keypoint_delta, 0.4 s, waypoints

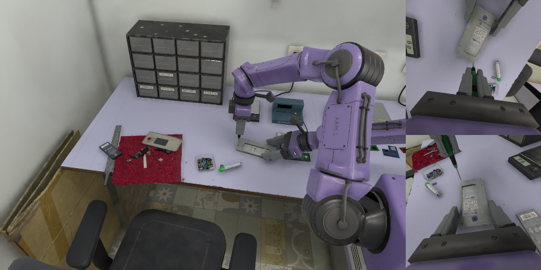R 242 736 740, -77 56 31, 37 0 93, 68. L 132 654 755, 0 100 0, -10 0 -99, 13. Camera 756, 0 67 74, 100 0 0

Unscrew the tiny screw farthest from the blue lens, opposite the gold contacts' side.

R500500500503500509497500492 L500500501484499525515499473
